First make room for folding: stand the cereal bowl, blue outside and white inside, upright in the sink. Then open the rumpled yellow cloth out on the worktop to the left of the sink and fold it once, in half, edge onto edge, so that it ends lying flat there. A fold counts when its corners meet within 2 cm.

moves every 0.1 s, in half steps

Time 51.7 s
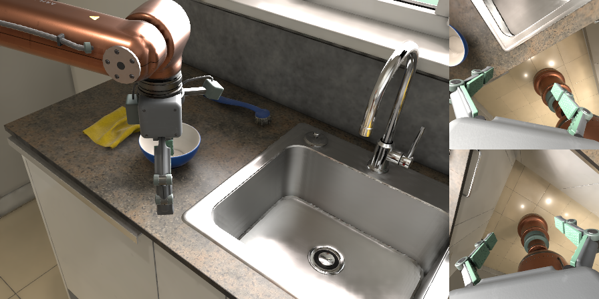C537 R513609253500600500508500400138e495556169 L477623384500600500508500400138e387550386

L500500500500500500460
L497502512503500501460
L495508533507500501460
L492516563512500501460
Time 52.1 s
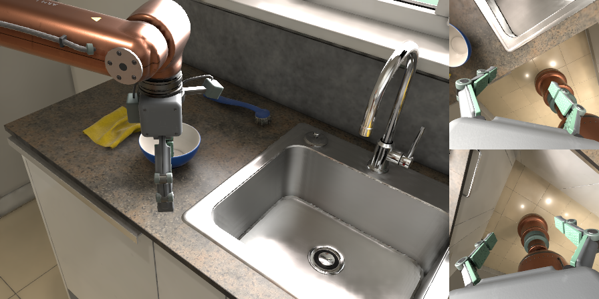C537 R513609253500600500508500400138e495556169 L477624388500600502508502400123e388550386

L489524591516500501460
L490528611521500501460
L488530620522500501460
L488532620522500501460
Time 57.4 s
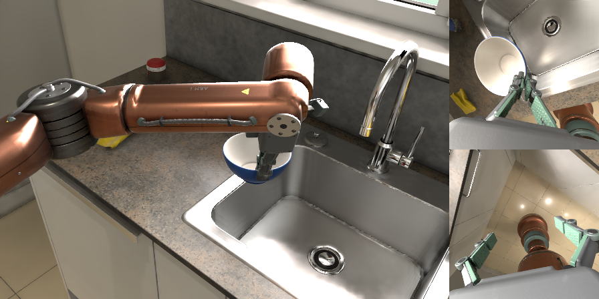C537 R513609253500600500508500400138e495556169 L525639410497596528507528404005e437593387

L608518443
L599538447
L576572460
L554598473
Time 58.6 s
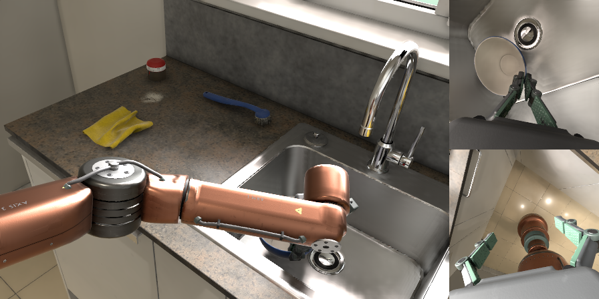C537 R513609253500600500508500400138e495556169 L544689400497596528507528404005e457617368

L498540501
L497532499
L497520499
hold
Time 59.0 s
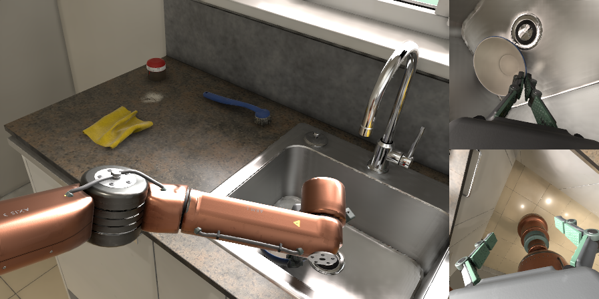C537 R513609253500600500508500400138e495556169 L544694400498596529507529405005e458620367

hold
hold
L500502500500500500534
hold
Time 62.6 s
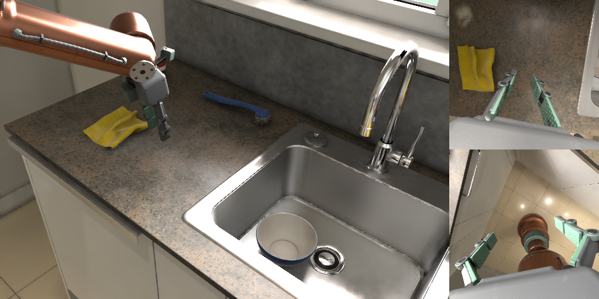C537 R513609253500600500508500400138e495556169 L461646461510596526565514425040e392553387

L397490583496480491500
L399492582498478492500
L398492580498478492500
L398490580498480492500
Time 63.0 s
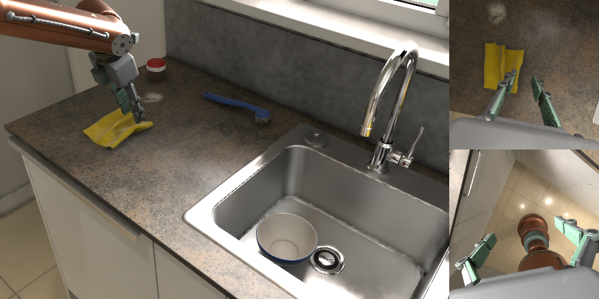C537 R513609253500600500509500400138e495556169 L443644477513596526575508434040e391552386

L398492580496480491500
L399492582497480493500
L402494579497480493500
L417494567497484495500
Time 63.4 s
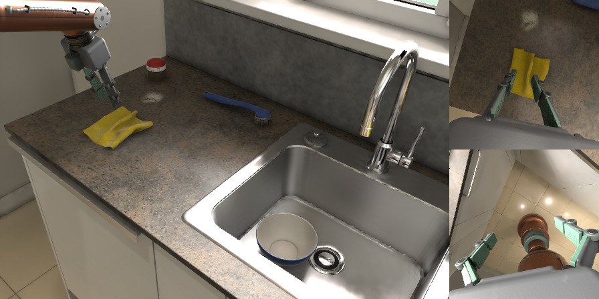C537 R513609253500600500508500400138e495556169 L425643491515596525582502444040e391560390

L438494551499488494500
L463496528501492497500
hold
L495498503501498502500
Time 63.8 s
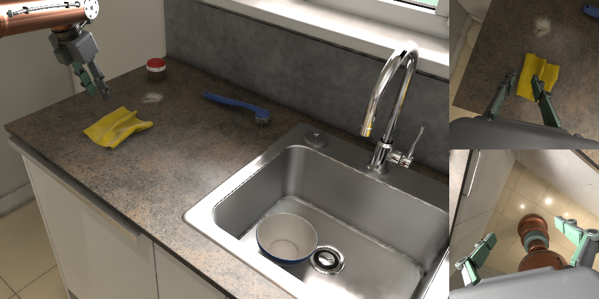C537 R513609253500600500508500400138e495556169 L419643496516595525585500447040e392568393

hold
L500498500
L500502500
L499514498498500501500
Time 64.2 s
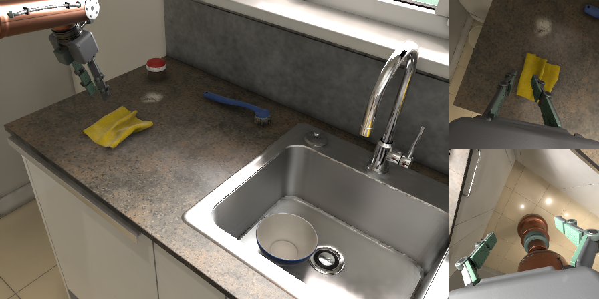C537 R513609253500600500509500400138e495556169 L419643497515596525585500447040e392569393

L499532498496502502500
L500558500495502503500
L501576502495502504500
L500574500495502504500
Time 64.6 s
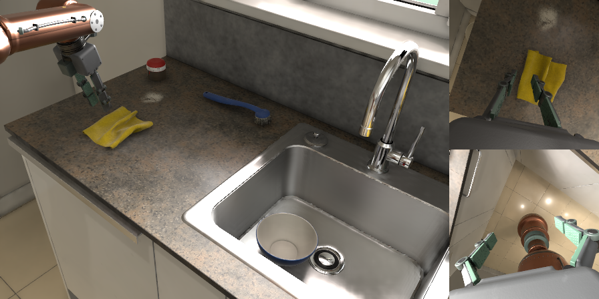C537 R513609253500600500508500400138e495556169 L419652497514596522585500447040e394576394

L499562498
L499548498
L499542498
L500528500500500500500
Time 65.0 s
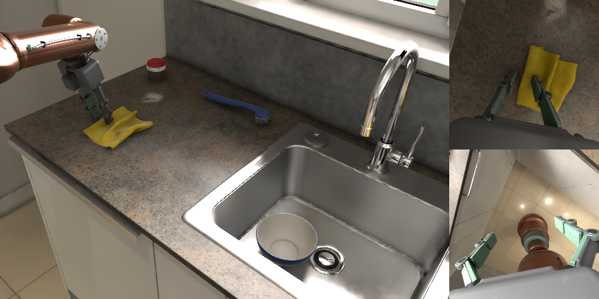C537 R513609253500600500508500400138e495556169 L418663497513597521584500446040e396583395

hold
hold
hold
L500506500
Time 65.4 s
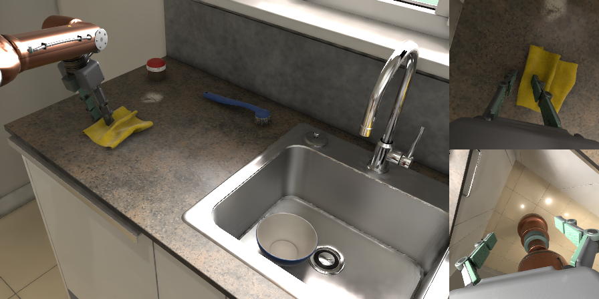C537 R513609253500600500508500400138e495556169 L419663497514597521584500446040e397585396

L500504500500500500460
hold
hold
hold
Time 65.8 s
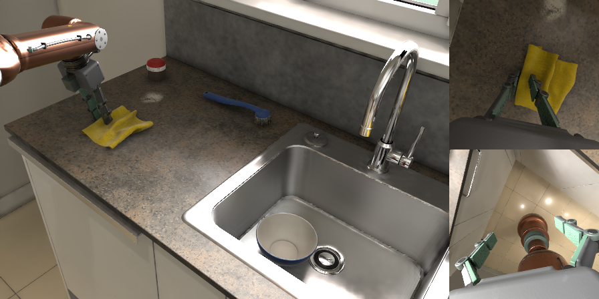C537 R513609253500600500508500400138e495556169 L419663497514597521584499446024e397585396

hold
hold
L497502499
hold
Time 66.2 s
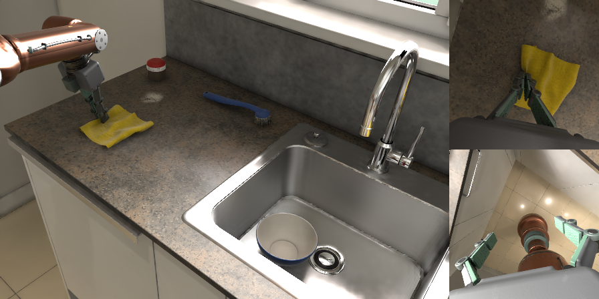C537 R513609253500600500508500400138e495556169 L419663497514597521584499446003e396584396

hold
hold
L501498497
L513484490
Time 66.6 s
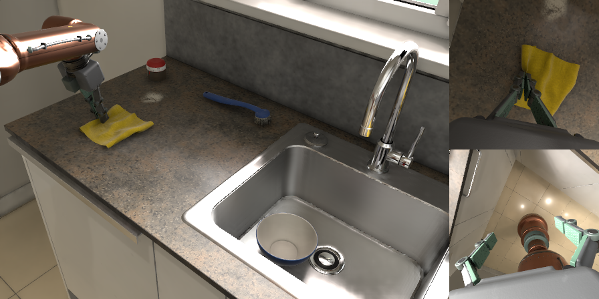C537 R513609253500600500508500400138e495556169 L419663497514597521584500446002e396584396

L527466478
L545440464
L560420448
L567410440
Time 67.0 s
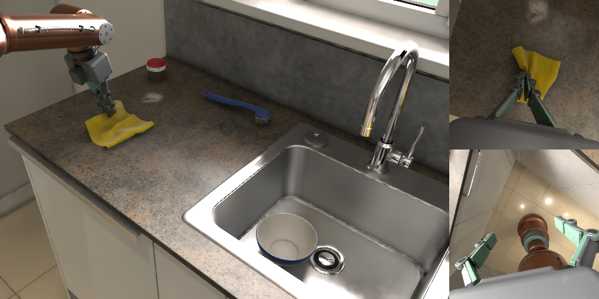C537 R513609253500600500508500400138e495556169 L427653490513597522584500446002e393571393

L571406438
L572408442
L572408442
L573410439
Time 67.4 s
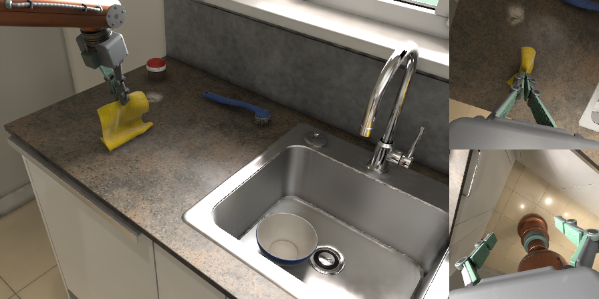C537 R513609253500600500508500400138e495556169 L440636479513597521584500446002e390556388

L575410439
L577412438
L579418437
L580424434
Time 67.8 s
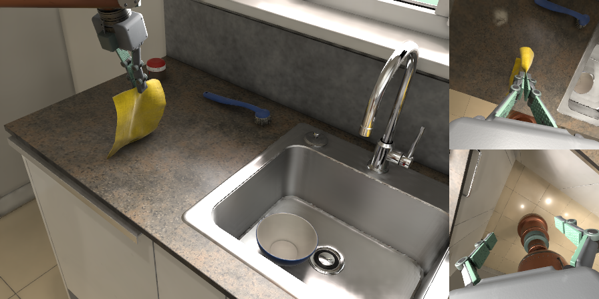C537 R513609253500600500508500400138e495556169 L454621468513597521584500446002e390548384

L583428433
L586436429
L591448425e511528519
L596464422498502501500e518554529
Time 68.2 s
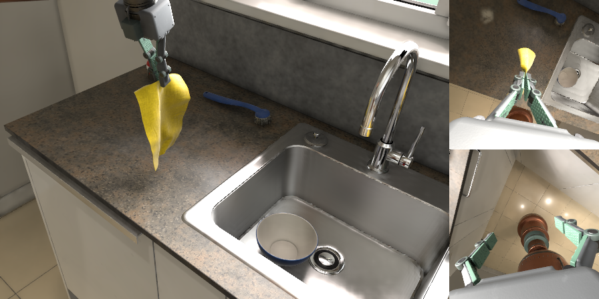C537 R513609253500600500508500400138e495556169 L470610455513597521584500446002e391548384

L600474420
L596488422e549634552
L598496421499498498500
L602498420
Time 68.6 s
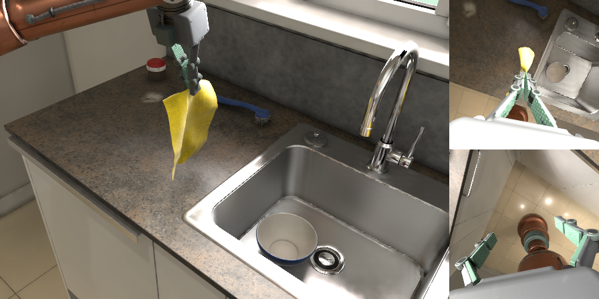C537 R513609254500600500509500400138e495556169 L487607441513597521584500446002e398568393

L606498415
L605500413e599550496
L605500413e591526486
L602500415e586508482
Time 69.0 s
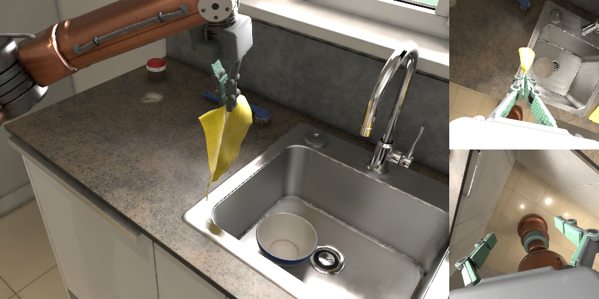C537 R513609253500600500508500400138e495556169 L504607428513597521584500446002e416580393

L597498420e587506477
L582498431e571500478
L562500449e555496481
L537500470e528496489
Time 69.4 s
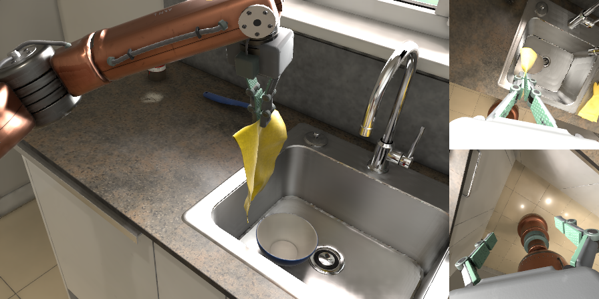C537 R513609253500600500508500400138e495556169 L520607414513597521584501446002e430580389

Le509494496
hold
hold
hold
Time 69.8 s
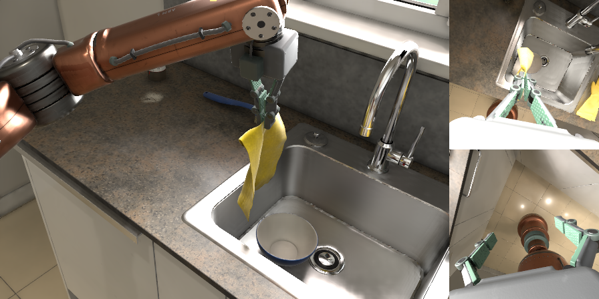C537 R513609253500600500508500400138e495556169 L521607413513597521584500446002e431580388

hold
hold
hold
hold
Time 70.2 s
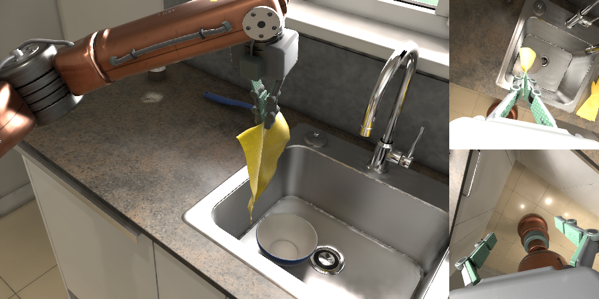C537 R513609253500600500508500400138e495556169 L521607413513597521584500446002e431580388

hold
hold
hold
hold
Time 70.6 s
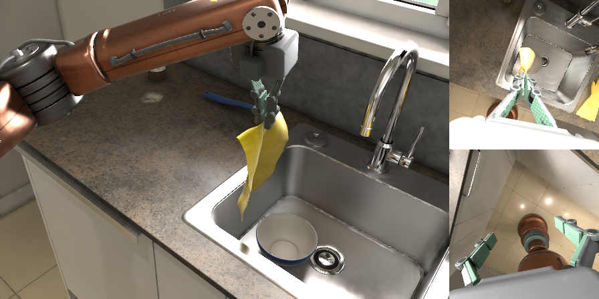C537 R513609253500600500508500400138e495556169 L521607413513597521584500446002e431580388

hold
hold
hold
hold
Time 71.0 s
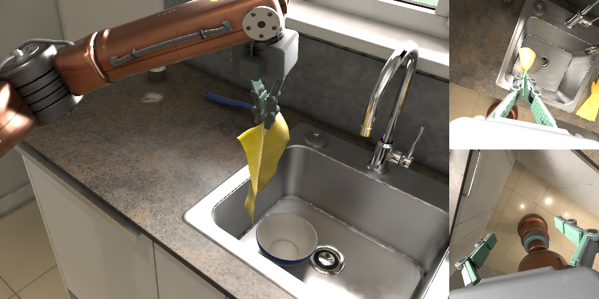C537 R513609253500600500508500400138e495556169 L521607413513597521584500446002e431580388

hold
hold
hold
hold
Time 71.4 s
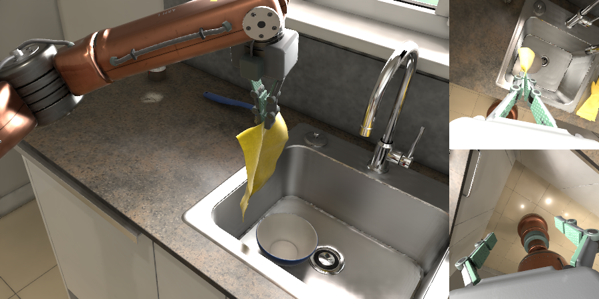C537 R513609253500600500508500400138e495556169 L521607413513597521584500446002e431580388

hold
hold
hold
hold
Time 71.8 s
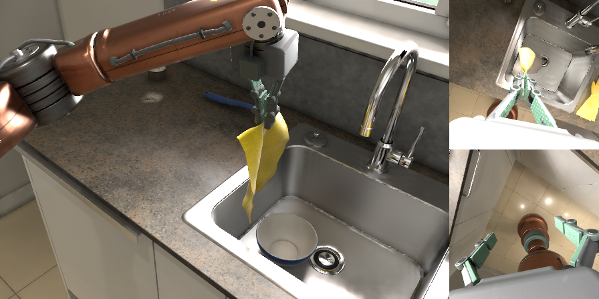C537 R513609253500600500508500400138e495556169 L521607413513597521584500446002e431580388

hold
hold
hold
hold
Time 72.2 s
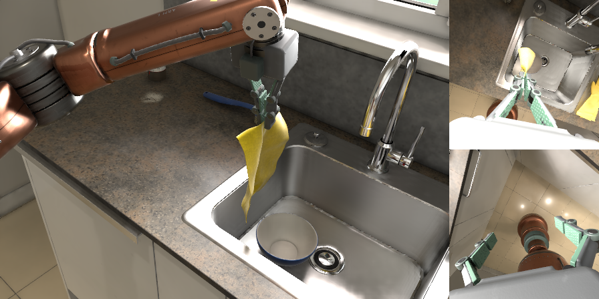C537 R513609253500600500508500400138e495556169 L521607413513597521584500446002e431580388

hold
hold
hold
L499520498
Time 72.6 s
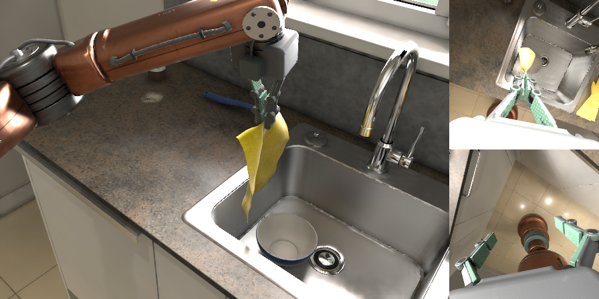C537 R513609253500600500508500400138e495556169 L521607413513597521584500446002e431580388

L499546498
L498582501
L495604504
L481610516
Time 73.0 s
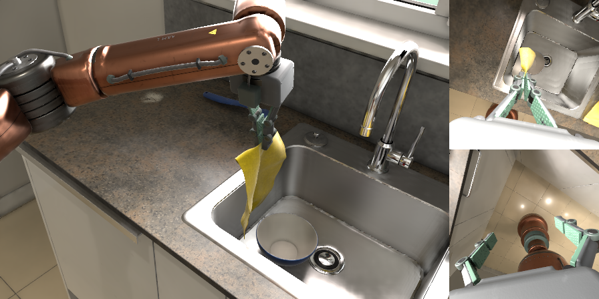C537 R513609253500600500508500400138e495556169 L521622414513597521584500446002e428584390

L461600529
L439574544
L422552556500498500500
L416536561
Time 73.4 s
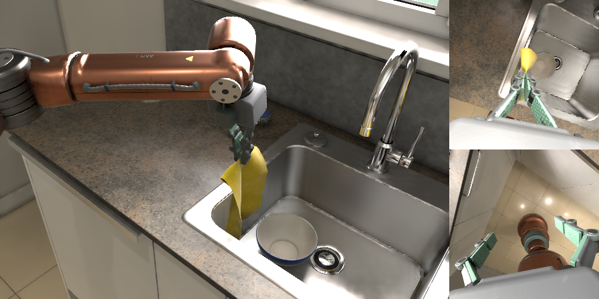C537 R513609253500600500509500400138e495556169 L510636422513597521585500447002e415585393

L413532565
L414528566501498502500
L412526567
L410520568504498503500
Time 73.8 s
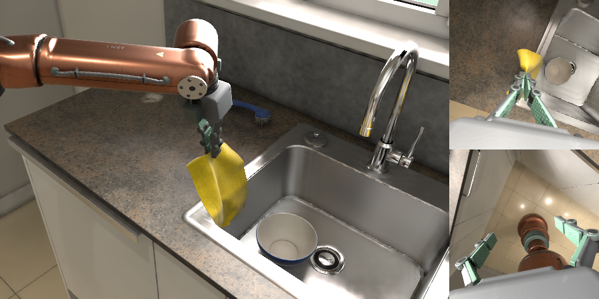C537 R513609253500600500508500400138e495556169 L494641434512597521585501448002e402576394

L410516568504498505500
L410514568505498506500
L410518568505498506500
L410522568505498506500
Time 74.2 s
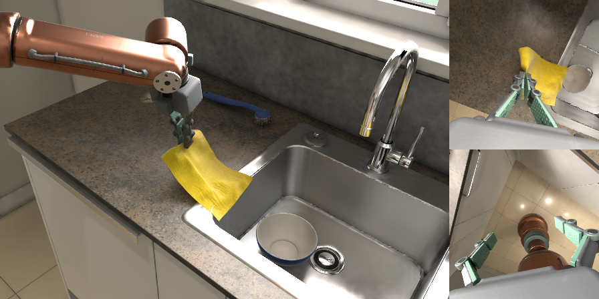C537 R513609253500600500508500400138e495556169 L478645447509597524586505449002e394564392

L410526568505498506500
L411530566505498506500
L415534564505500506500
L415538564505500506500
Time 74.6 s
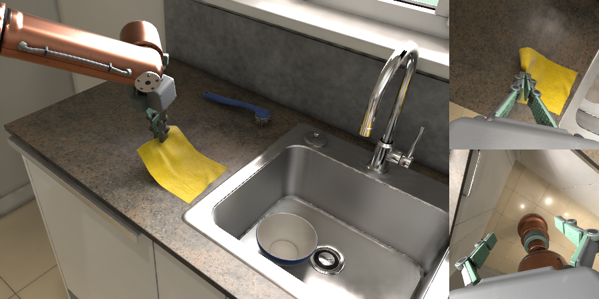C537 R513609253500600500508500400138e495556169 L465650458506596527586509449002e392558389

L419538562505500506500
L427536556
L438534547504500505500
L449532537
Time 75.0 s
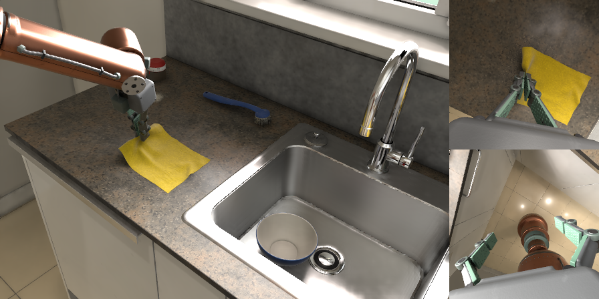C537 R513609253500600500508500400138e495556169 L450657469503596529585513449002e392559390

L459528530504500503527
L474518519
hold
hold
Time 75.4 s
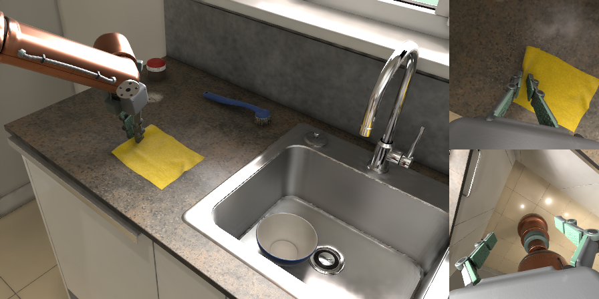C537 R513609253500600500508500400138e495556169 L446661472502595530585514450019e391560390

hold
hold
L499494498
L501478497499500498500
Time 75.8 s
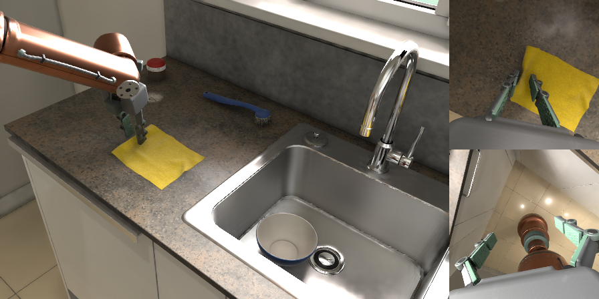C537 R513609253500600500508500400138e495556169 L446660472502595530585514450030e391560390

L506456495496500497505
L525436482491502495500
L546430465485504496500
L568448446479506499500
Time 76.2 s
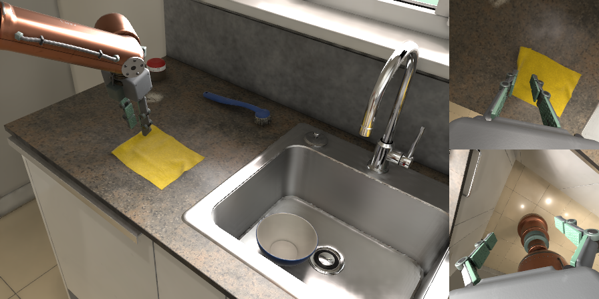C537 R513609253500600500508500400138e495556169 L451650468505597524585509448035e391557389

L587470435479508503500
L595488429478508506500
L599492428478508506500
L597494428478510506500e553586519
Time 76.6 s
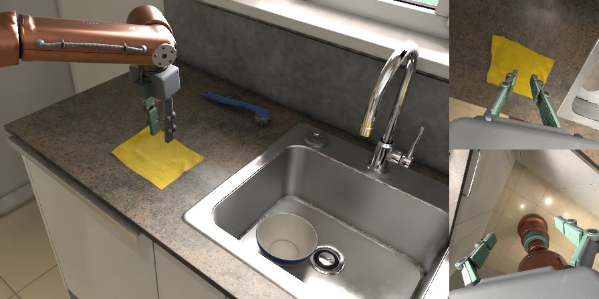C537 R513609253500600500509500400138e495556169 L468647456502599511582504443035e395568393

L593492430480510505500
L580494441484508503500
L560494454488506503500
L533496471492504502500
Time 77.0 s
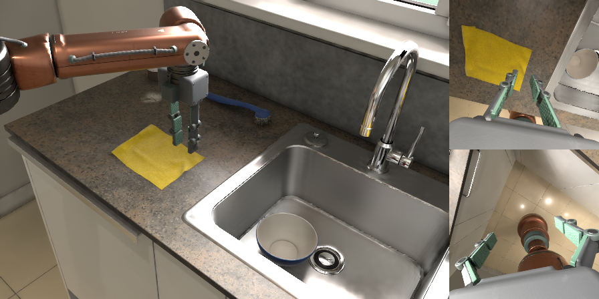C537 R513609253500600500508500400138e495556169 L480646447500600502579501439035e406580394

L514498487
hold
hold
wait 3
L498498501
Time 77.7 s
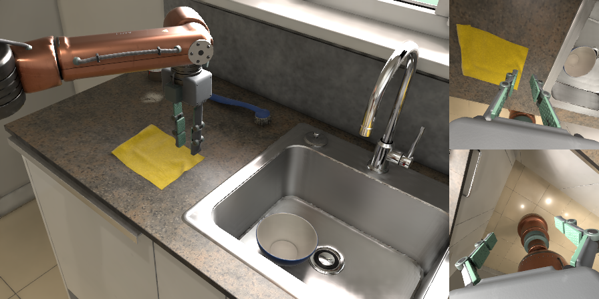C537 R513609253500600500508500400138e495556169 L482646445500600500578500438035e408581394

hold
hold
L497500499
hold
hold
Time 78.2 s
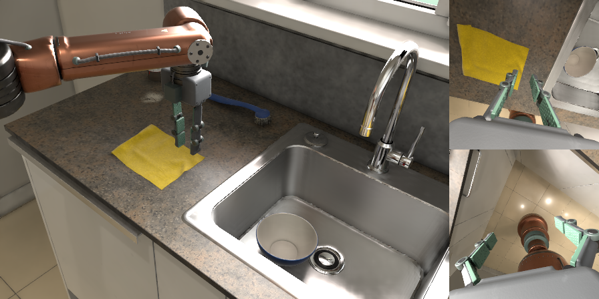C537 R513609253500600500508500400138e495556169 L482646445500600500578500438035e408581394

L500498500
L497510499504500498500
L491530495510500493500
L483552492515498489500
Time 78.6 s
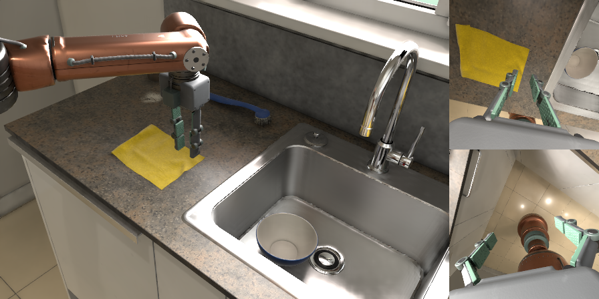C537 R513609253500600500509500400138e495556169 L481649445502600503578500438035e405580395

L481568491518498487500
L482570491515500489500
L490566493509500491500
L494548496
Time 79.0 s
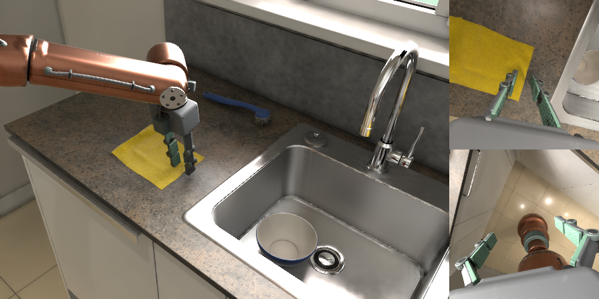C537 R513609253500600500508500400138e495556169 L479660444508599511579501438035e397573394

hold
L499506498
hold
L500504500500500500466
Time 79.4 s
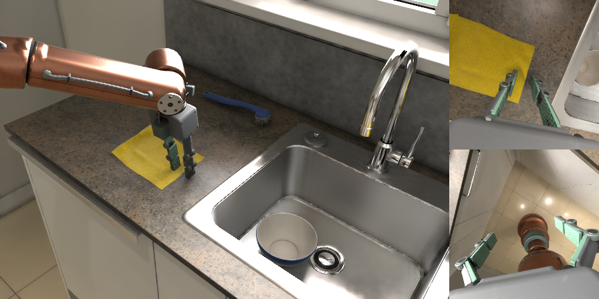C537 R513609253500600500508500400138e495556169 L479663444509599512579500439035e397574394

hold
hold
hold
hold
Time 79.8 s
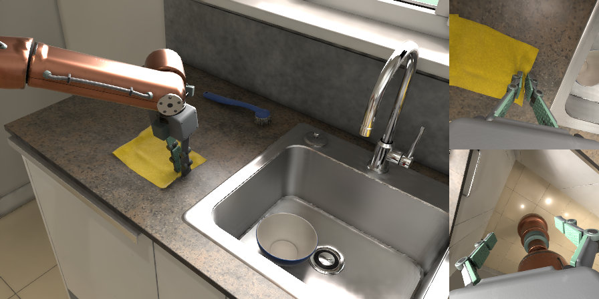C537 R513609253500600500509500400138e495556169 L478664444509599512579500439007e397574394

hold
hold
hold
hold
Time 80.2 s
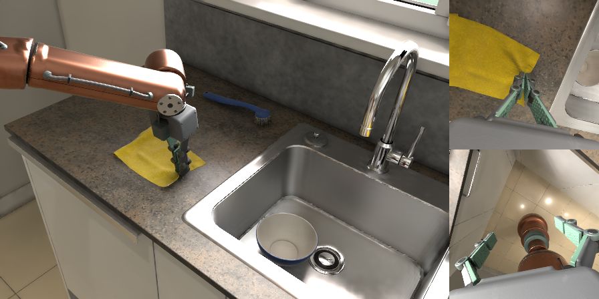C537 R513609253500600500509500400138e495556169 L478664444509599512579500439002e397574394

hold
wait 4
L502500499
hold
hold
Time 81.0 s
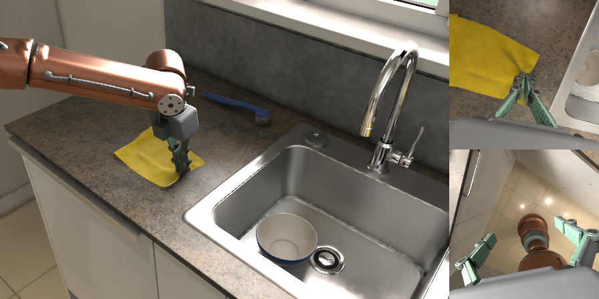C537 R513609253500600500508500400138e495556169 L479664444509599512579500439002e397574394

hold
L488480508
L472458520
L452428535
L439410544
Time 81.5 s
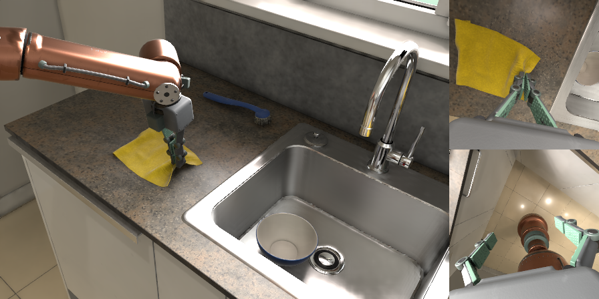C537 R513609253500600500508500400138e495556169 L475658447509599512579500439002e395568393

L438392542
L445382530
L462374509498502501500
L480368490
